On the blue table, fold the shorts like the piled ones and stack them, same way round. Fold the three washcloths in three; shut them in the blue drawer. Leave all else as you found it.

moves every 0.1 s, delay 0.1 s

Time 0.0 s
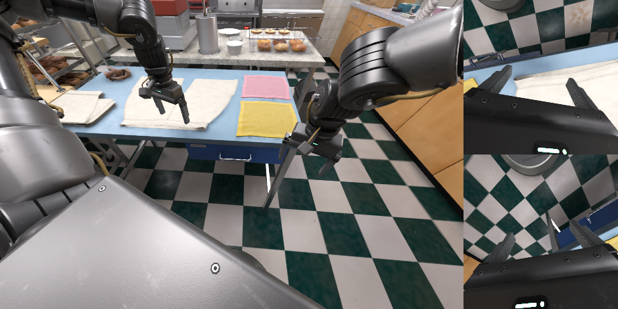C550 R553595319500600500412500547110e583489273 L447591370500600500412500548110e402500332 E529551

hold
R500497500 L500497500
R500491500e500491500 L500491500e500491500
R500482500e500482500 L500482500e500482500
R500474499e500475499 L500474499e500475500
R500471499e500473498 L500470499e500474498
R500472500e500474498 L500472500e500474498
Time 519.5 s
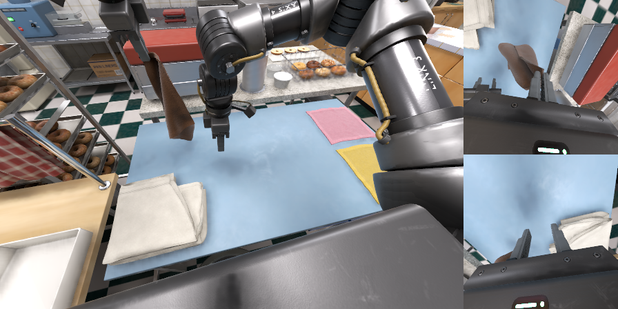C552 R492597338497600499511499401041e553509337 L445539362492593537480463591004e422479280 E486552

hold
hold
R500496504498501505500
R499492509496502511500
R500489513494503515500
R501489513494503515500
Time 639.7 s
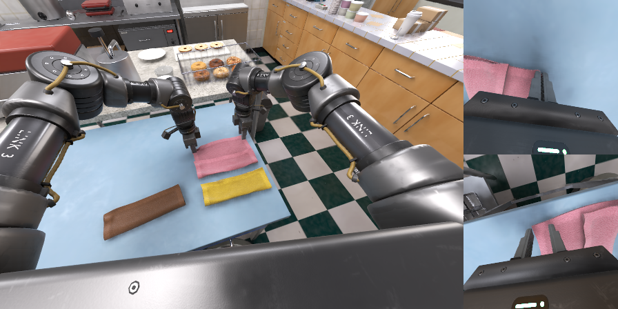C554 R514641381502600494529494405031e545548336 L458644359502600495471506595003e420543323 E494554

R500498503
hold
hold
hold
R499503500
R497506500501500501500
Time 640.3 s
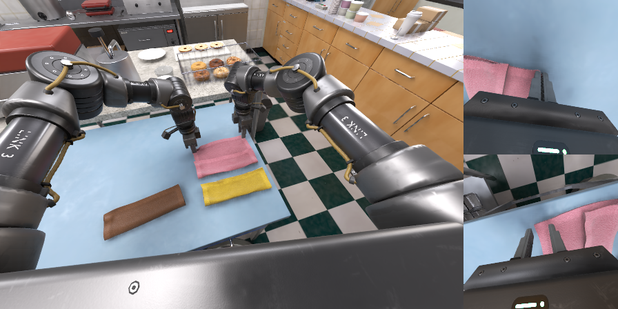C554 R514640381502600493529493405031e543549336 L458644359502600495471506595003e420543323 E494554

R497508500
R498507500502500501500
hold
hold
R499500500
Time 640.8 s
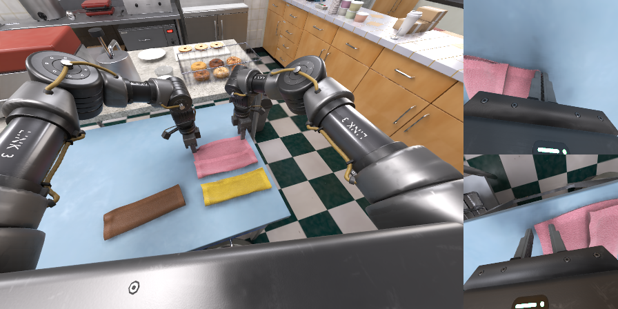C554 R513643381501600495529495405031e544550336 L458644359502600495471506595003e420543323 E494554

hold
hold
R500501500
R500502500
R500503499
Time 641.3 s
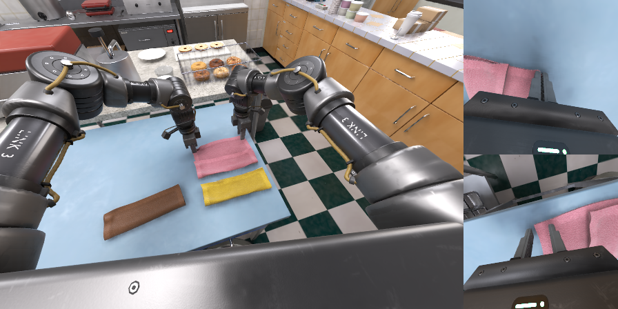C554 R513643381501600495529495405031e544551336 L458644359502600495471506595003e420543323 E494554

hold
R500502500
R500503500
hold
R499503500
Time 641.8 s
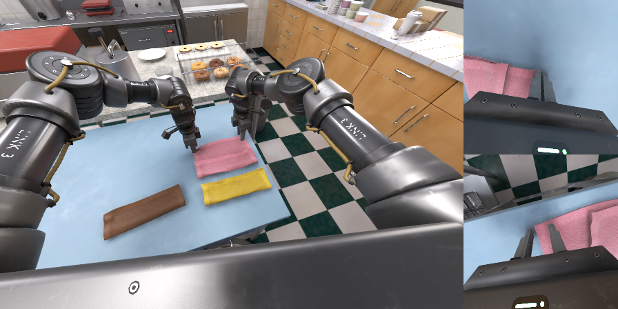C554 R513644381501600495529495405031e544551336 L458644359502600495471506595003e420543323 E494554

R500503500500501499500
hold
hold
R500503499500500501497
R500502498500500501493
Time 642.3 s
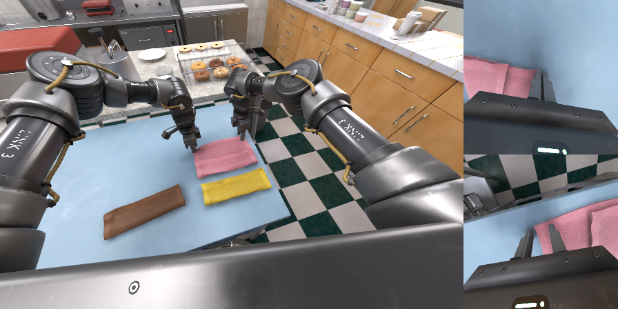C554 R513644381502600495529495404031e543552336 L458644359502600495471506595003e420544323 E494554

hold
R500503498501500500495
R500503498
R501503497500500500496
hold
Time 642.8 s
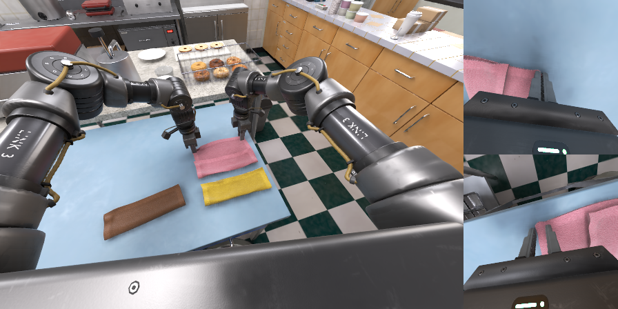C554 R513644380501600496529495404017e545551336 L458644359502600495471506595003e420544323 E494554

R501503498500500500496
R501502497
R501503498500500500497
R501503498
R501503497500500500497
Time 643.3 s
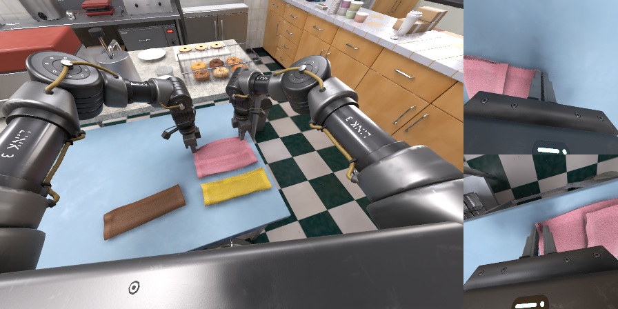C554 R513644379501600496529496404010e547551337 L458644359502600495471506595003e420544323 E494554

hold
R501503497
hold
hold
hold
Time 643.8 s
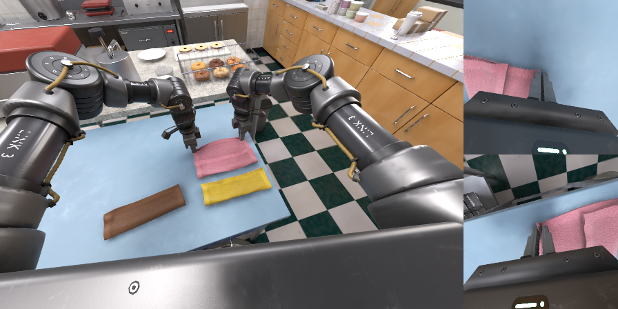C554 R513644379501600496529496404007e548550337 L458644359502600495471506595003e420544323 E494554

R501503499500500500497
hold
hold
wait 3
R500503499499500500490
hold
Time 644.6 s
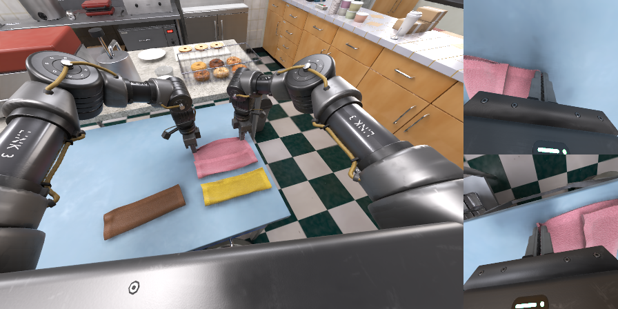C554 R513644379501600496529496404003e549550337 L458644359502600495471506595003e420544323 E494554

hold
hold
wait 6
R501495498501500500500 L500493499502500500500
R502488496502500500500 L501486497503500501500
R502483495503500501500 L501482496504500502500
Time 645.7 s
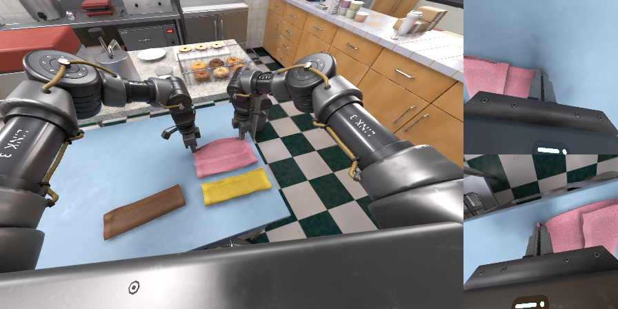C554 R514642377501600497529497404003e551548337 L458642358501600497471504596003e418541322 E494554

R502481494504500501500 L502482495504500502500
R503482493504499501500 L503482494505500501500
R504483492504499501500 L503483493505500501500
R504485490504500501500 L503485491505500501500
R504486489505500502500 L504486490504500502500
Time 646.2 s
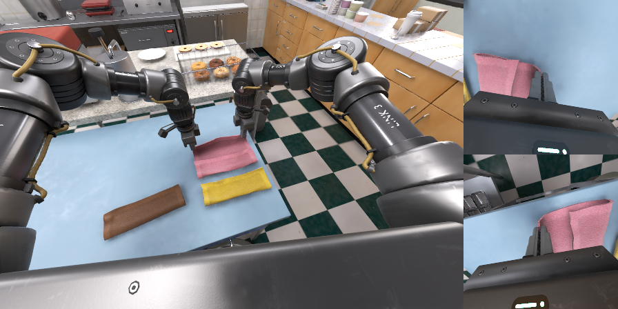C554 R515634374499600504529504404003e561541338 L459633355499600504471495595003e415535321 E494554

R505488488505500502500 L505488489504500502500
R506490487505500502500 L505490488505500502500
R506492486506500502500e521489498 L504492487506500502500
R505494484507500502500 L504495486507500502500
R506496482507500502500 L505496484507500502500e503492499
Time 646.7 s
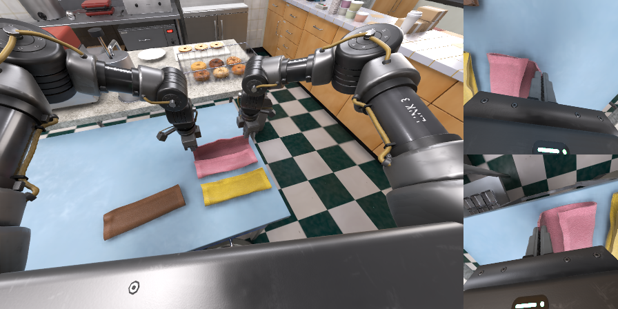C554 R518629367496599515529515406002e572536337 L461629348495599515471485594003e415531320 E494554

R506497481507500502500 L506497483508500502500e506493500
R507498482507500502500 L507497483507501502500e508492500
R507499482507500502500 L507499483507500502500
R507501482508500503500 L506501484508500503500
R506503482508500503500 L505503484509500503500
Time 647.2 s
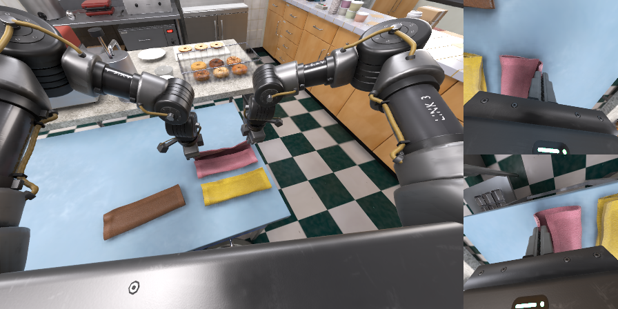C554 R521628359492596526528527408002e580535336 L464628341492596526472473592003e419528321 E494554

R506506482509500503500 L506506485509500503500
R506508483509500502500 L505508485508500503500
R506510484509500502500 L505510486508500503500
R505511487508500502500 L505511487508500502500
R504512488507500502500 L504511488507500502500e531507503
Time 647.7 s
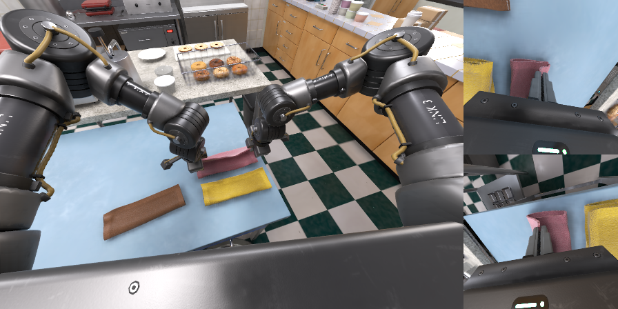C554 R524632351488591539527541413002e583539336 L467632334488591539473459587003e431531323 E494554

R504512489505500502500 L503511490506500502500e530504502
R503511490504500501500 L503512491504500502500e531501500
R504512491504500501500 L503513492504500501500e527505500
R503513491504500501500 L503513492504500501500
R502512492504500501500 L502512493504500501500
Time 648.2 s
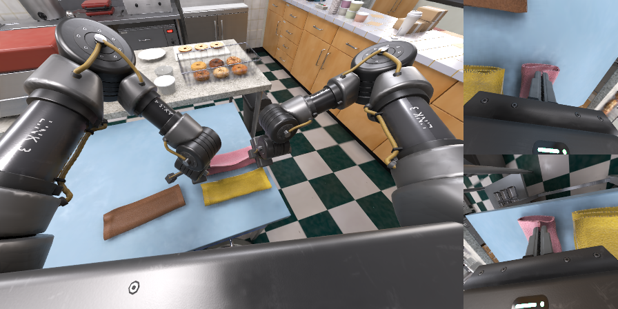C554 R525638346486588546525548416002e583545337 L468638330486587546474452584003e444533323 E494554

R501509494 L501508495
L501503498
R500500500
hold
hold
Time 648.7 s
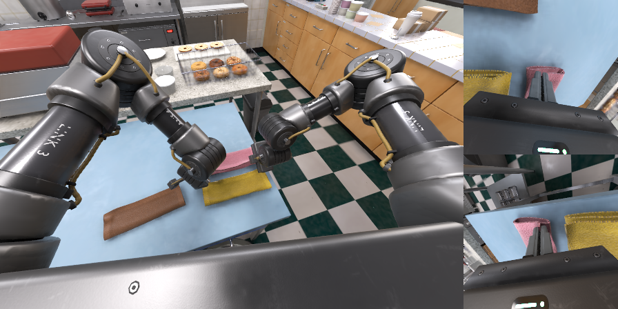C554 R526640345486587548526550417002e582547337 L469640329485586548475450583003e448536323 E494554

R500499500500500501510 L500499499500500500510
R500498500500500501512 L500498497500501500512
R500497499 L500497497
R500496498500500500510 L500497498500500500509
R501496497 L500497498499500499500
R501496497499500500500 L501497497498500499500
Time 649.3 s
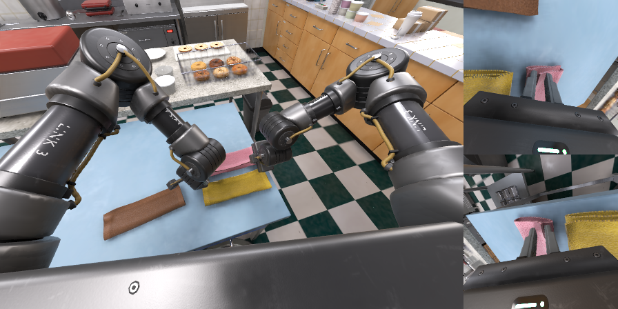C554 R526639345485587548525550417017e582546337 L469639328485587548475450583017e448535323 E494554

R502496495498500499500 L501496495497500499500
R502494494497500499500 L502494494
R502493493497500499500 L502493493498500499500
R502493493498500499503 L502493492498500499503
R502496495 L501495494
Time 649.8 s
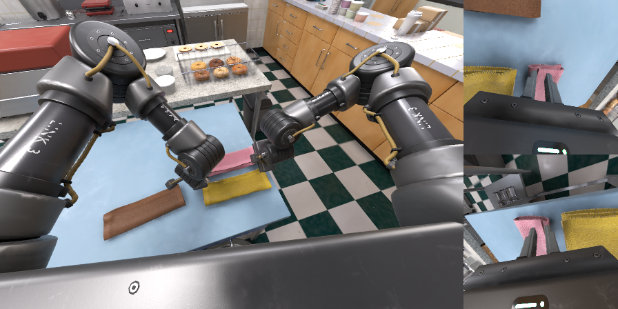C554 R527637342486589544526546415017e582543337 L469636325487588545474453585017e447532323 E494554

R501498498 L500498498499500500500
hold
R500500500
hold
hold
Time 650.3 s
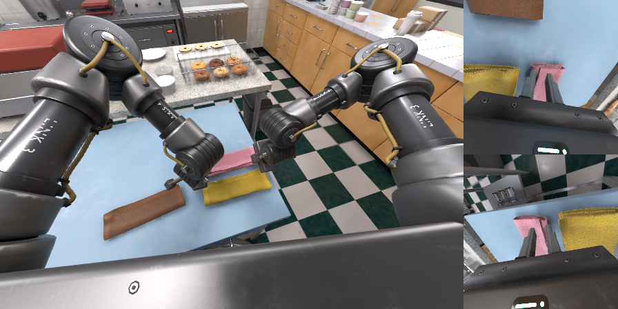C554 R527636341487589544526546415020e582542337 L470636324487589544474455585020e446531323 E494554

hold
R500493497495500499503 L501494497496500499503
R501487495491500498506e505481497 L502487494492500498506
R501482494489500497500e505475496 L503483493489500497500
R501483493489500497506 L502483492489500497510
R501483494489500497500 L502483493489499497500
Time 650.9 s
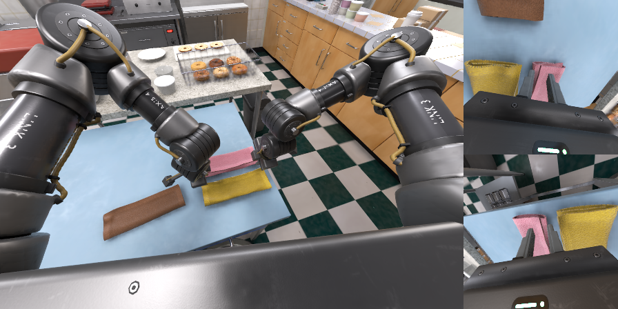C554 R527631339489593534527536411030e583534336 L470631322490593534473464590030e437525322 E494554

R501485495489500497500 L503485493490500497500
R501489496 L503490496493500498500
R500495498 L501496498
hold
hold
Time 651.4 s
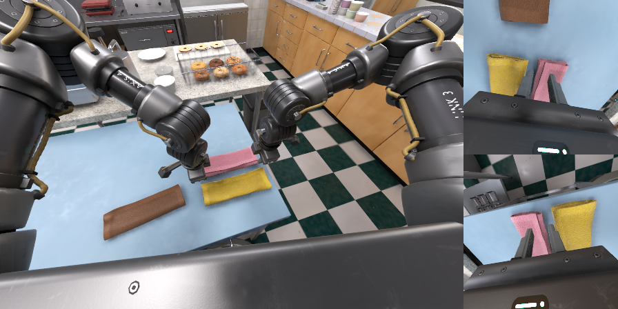C554 R528626337493597523528524407030e585530335 L471626320493597523472476593030e431522321 E494554

hold
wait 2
B495500501
B486500502
B475500501
R500498496500500500500 B465500497
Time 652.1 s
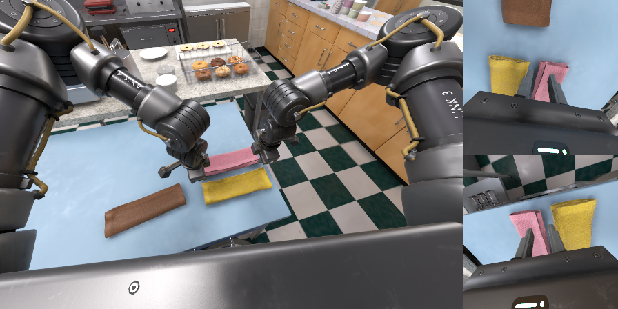C554 R528626337492597523528524407030e584530332 L471626320493597522472476593030e431522317 E494554

B456501495
B448501497
B442501499
B437501502
B432501503
